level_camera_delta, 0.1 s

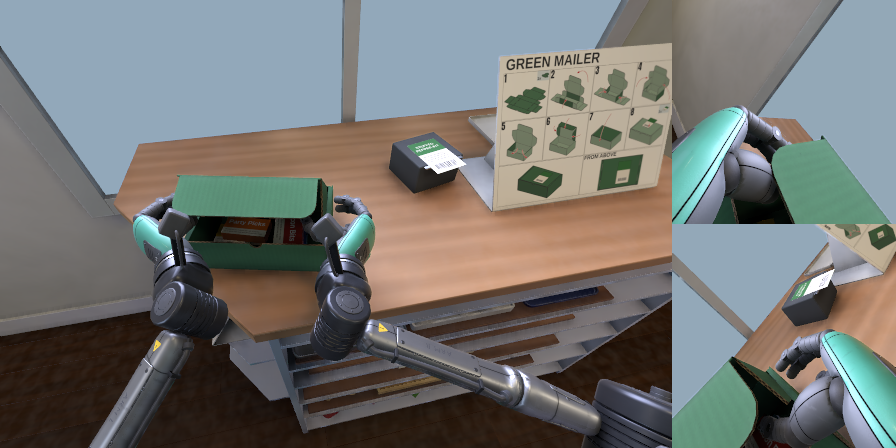R -18 362 370, -55 28 79, 83 3 56, 50, tips 15 13 125, 24 79 125, 6 79 125, -10 40 64, -22 40 58. L -244 349 378, 11 24 96, 99 9 -14, 0, tips 15 -40 124, 24 -53 125, 6 -52 125, -10 -43 56, -22 -42 51. Base. Head 0 42. Camera 473, 0 73 69, 100 0 0

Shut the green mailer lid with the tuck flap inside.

R500500501500500500499t500501500i500501500m500501500r500500501l500500500 L500505503498500500500t501486495i499505498m500507496r500500499l501501501 B500500500
